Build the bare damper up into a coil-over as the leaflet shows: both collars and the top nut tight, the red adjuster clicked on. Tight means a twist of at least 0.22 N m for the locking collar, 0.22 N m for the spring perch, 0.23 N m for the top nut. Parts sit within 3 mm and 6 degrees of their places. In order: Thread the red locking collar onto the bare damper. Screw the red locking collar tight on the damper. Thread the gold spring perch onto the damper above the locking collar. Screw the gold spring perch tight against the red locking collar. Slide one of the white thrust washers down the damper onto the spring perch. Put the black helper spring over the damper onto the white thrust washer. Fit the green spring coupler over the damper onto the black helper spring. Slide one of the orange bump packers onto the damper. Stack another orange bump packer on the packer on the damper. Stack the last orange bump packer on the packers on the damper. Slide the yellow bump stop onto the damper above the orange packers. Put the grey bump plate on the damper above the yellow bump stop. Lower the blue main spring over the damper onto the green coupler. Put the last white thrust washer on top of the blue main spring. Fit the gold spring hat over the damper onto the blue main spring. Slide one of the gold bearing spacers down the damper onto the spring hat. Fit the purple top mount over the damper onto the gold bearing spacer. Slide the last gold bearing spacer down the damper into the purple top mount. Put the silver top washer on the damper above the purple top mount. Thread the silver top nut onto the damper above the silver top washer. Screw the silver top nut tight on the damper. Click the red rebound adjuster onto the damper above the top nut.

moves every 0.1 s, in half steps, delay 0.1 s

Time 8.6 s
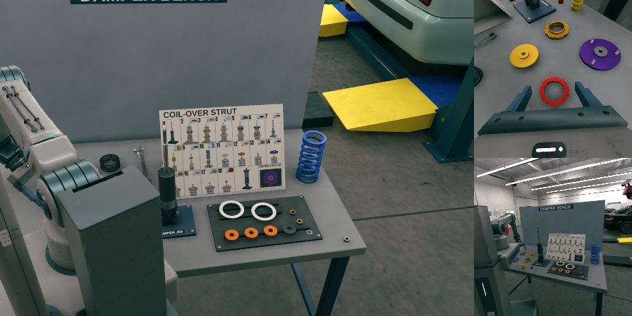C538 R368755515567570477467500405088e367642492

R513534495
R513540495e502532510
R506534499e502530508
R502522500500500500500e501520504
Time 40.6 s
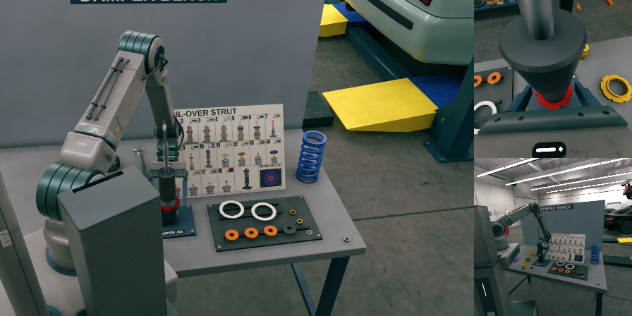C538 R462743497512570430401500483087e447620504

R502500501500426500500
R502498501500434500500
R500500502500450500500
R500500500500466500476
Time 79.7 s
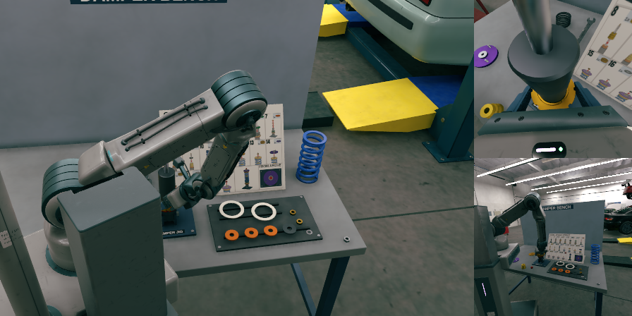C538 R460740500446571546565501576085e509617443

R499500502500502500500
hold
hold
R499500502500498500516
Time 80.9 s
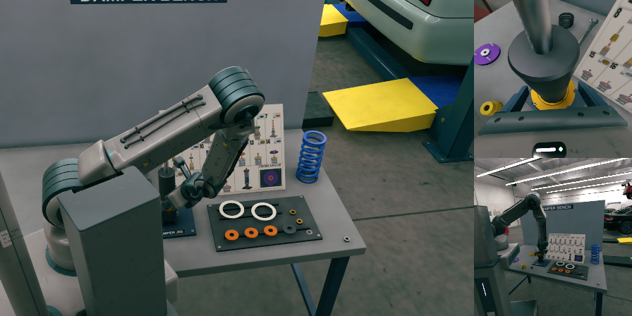C538 R460740500440570538554500584101e506615449

R497500495500420500500
R499500494498414500500
R499502494498412500500
R499502494500412500500
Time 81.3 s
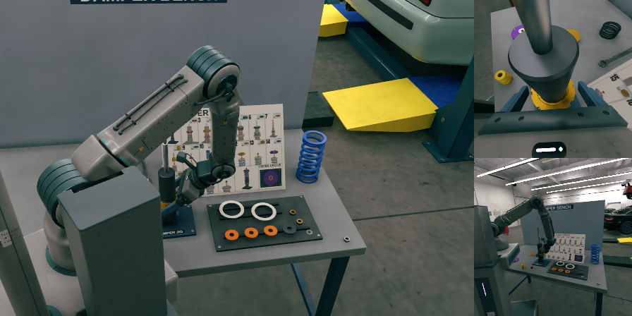C538 R460740499429570500500500600101e493614470

R501502494500414500500
R501500496500414500500
R501500496500412500500
R501500496500412500500e436514552
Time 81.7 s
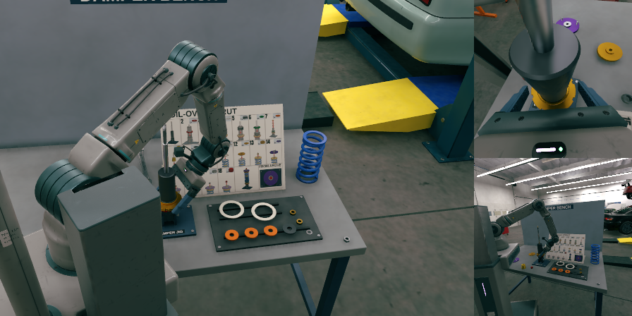C538 R460740498446570454435500576101e478619488

R503500495500412498500
R503502497500412500500
R502500500500414500500
R504502499500414500500
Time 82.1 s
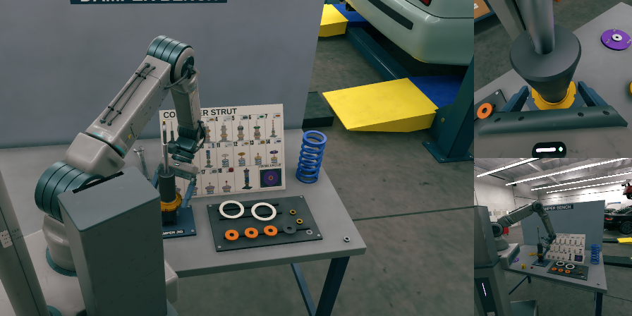C538 R461740497483570431403499523101e463620498

R504500499500414500500e426486524
R504500499500412500500
R504500501502412500500
R504500501501414498500e421476507
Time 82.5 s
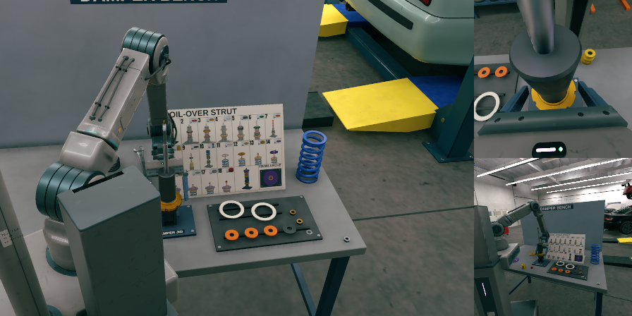C538 R463740497527571435408499461101e447617502

R502500501500414498500
R503500503500414500500
R503498503500414500500
R503498503500414500500e416480491
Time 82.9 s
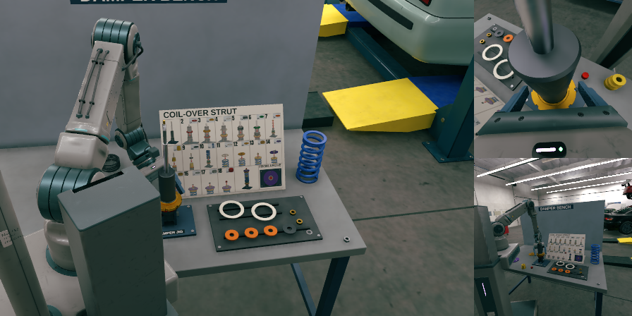C538 R463740498557571458441499419101e435613502

R501500504500418500500
R499500504500428500500e433494494
R499498504500444500500
R501500504500458500476
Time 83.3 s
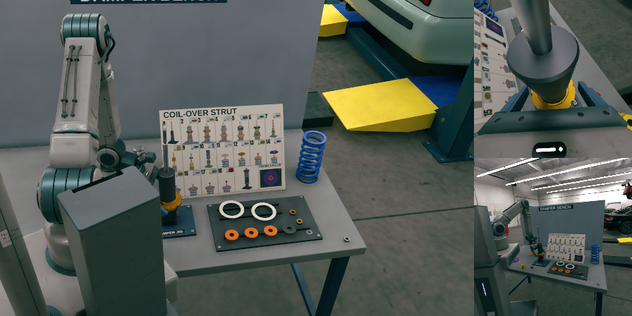C538 R464740499571571497497499400101e417610500

R500500502500476500500
hold
hold
hold
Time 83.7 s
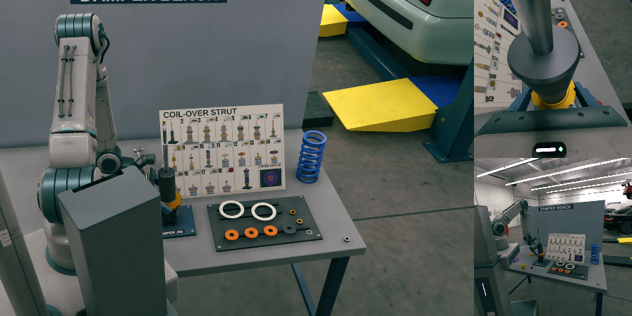C538 R464740499570571505508499400084e415610500

R500500498502514500500
R500500498502530500490
R500500498502548500500
R499500496502562500500e548504505
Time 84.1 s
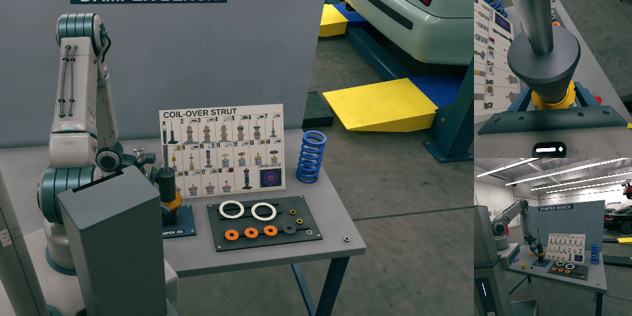C538 R464740499571571495494499400084e416610500

R499500496502570500500
R497500497502572500500
R497500497502572500500
R497500497502572500500
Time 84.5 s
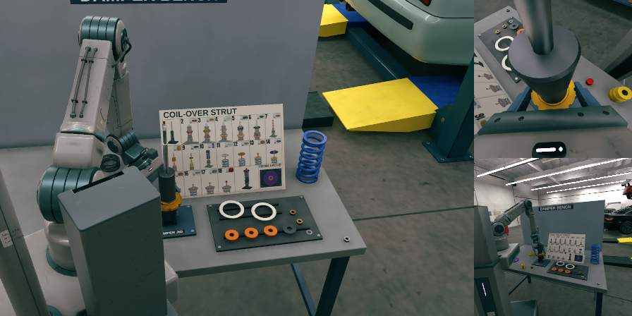C538 R463740498557570457441499420084e431613502

R497500497502572500500e573520503
R496500499502572500500
R496500499500574500500
R496500499500574500500
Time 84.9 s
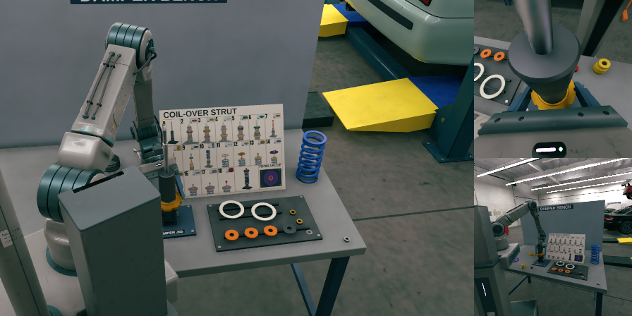C538 R463740497532570436411499455084e443616502

R496500499500572500500
R496500501500572500500
R496500501500572500500
R497500503500572500500e568508475
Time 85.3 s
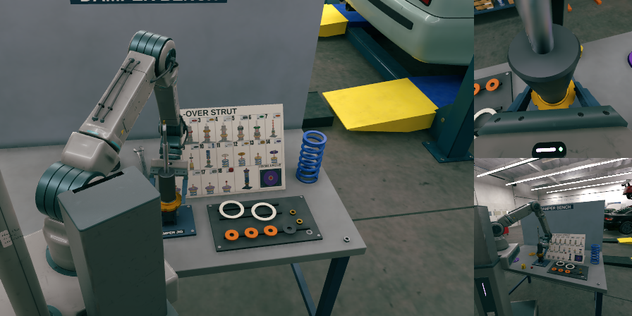C538 R461740497495570429400499507084e456619500

R497500503500572500500
R497500503500572500500
R497500505500572498500
R497500505500574498500
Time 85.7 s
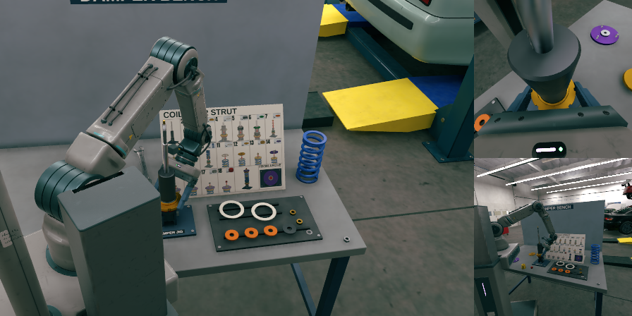C538 R460740497460570441417500556084e469621495

R497500505500574498500
R497500505500572498500e557484447
R499500504500572498500
R499500506500574500500
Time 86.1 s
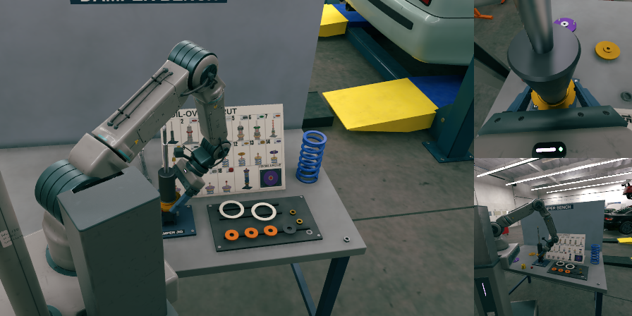C538 R460740498434570474463500593084e484618482

R499500506500574500500
R501500506500572500500
R501500506500572498500
R501500506500572498500
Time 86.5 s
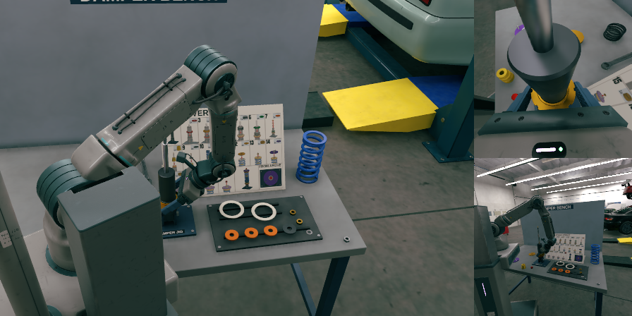C538 R459740499429570507509500600084e492615472

R503500505500570500500
R503500505500564500500
R503500503500552500500
R502500501500538500500
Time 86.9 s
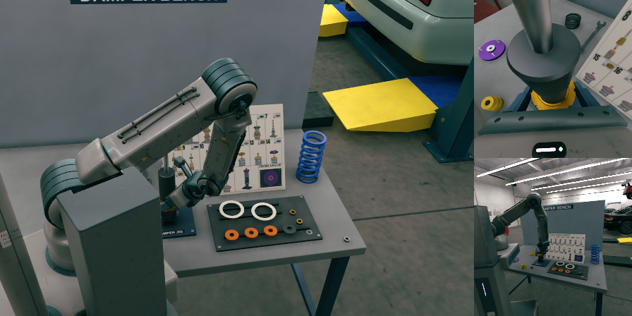C538 R459740501442570542559500581083e505615451

R502500500500520500500
R502500500
hold
R502500500500500500500
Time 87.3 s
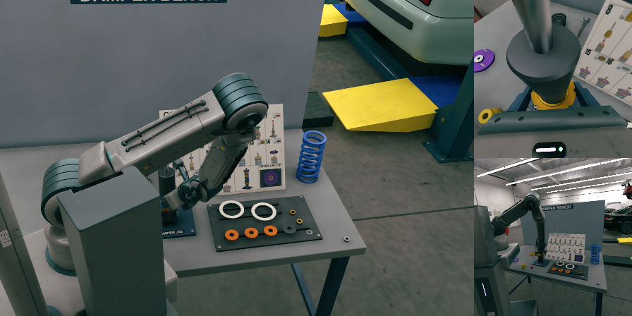C538 R459740501446570547566500575083e508617445

hold
R500500500
hold
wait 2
R502500500500500500518
